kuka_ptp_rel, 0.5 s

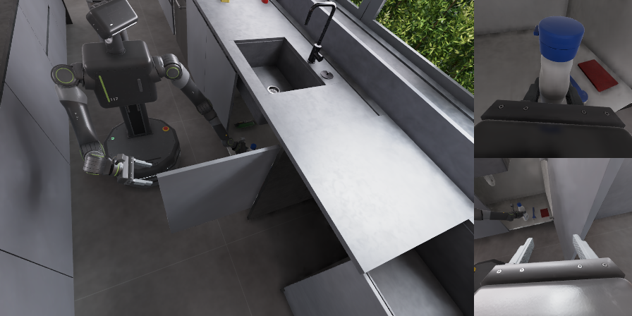R joints 46 2 91 59 -98 -41, 595 13 749, 13 83 -54, 99 -16 -1, 80. L joints 0 32 41 -56 -29 119, 357 710 309, 37 79 -49, 90 -43 0, 45. Torso joints 405. Camera 1185 46 1675, -49 33 -81, 37 92 15

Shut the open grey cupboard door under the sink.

L: PTP_REL {A1 0.35, A2 0.02, A3 -0.53, A4 -0.24, A5 0.19, A6 0.21}
L: GRIP(39.1)
